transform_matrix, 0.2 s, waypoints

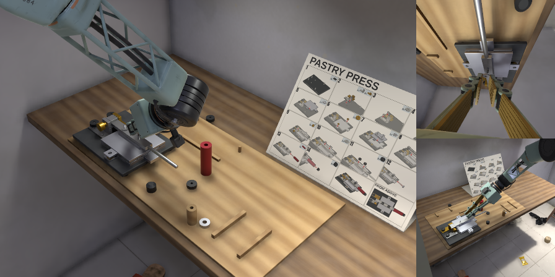R 974 -6 116, 17 74 -65, -98 22 -1, 18. Base. Camera 382 -864 844, 56 57 -60, 71 -70 0
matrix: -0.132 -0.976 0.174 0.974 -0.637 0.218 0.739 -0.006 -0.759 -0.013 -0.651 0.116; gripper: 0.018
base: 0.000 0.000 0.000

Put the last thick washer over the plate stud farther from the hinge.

matrix: -0.128 -0.979 0.156 0.972 -0.636 0.202 0.745 -0.009 -0.761 -0.004 -0.649 0.115; gripper: 0.012
